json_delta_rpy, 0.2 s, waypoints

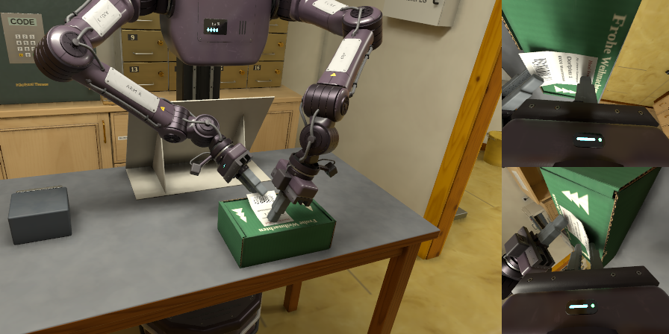R 439 -8 108, 68 49 -55, -64 2 -77, 14. L 531 -15 98, -11 -34 -93, 99 -2 -11, 0. Base. Camera 1182 -409 593, -80 40 -44, 41 91 8

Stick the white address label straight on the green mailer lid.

{"right": {"position": {"x": -6.7, "y": -6.9, "z": 1.7}, "rotation": {"roll": 0.1, "pitch": 2.6, "yaw": 0.0}}, "left": {"position": {"x": 0.0, "y": 0.3, "z": -2.9}, "rotation": {"roll": 0.1, "pitch": 0.0, "yaw": -0.1}}, "base": {"forward": 0.1, "left": 0.1, "turn_left": 0.0}}
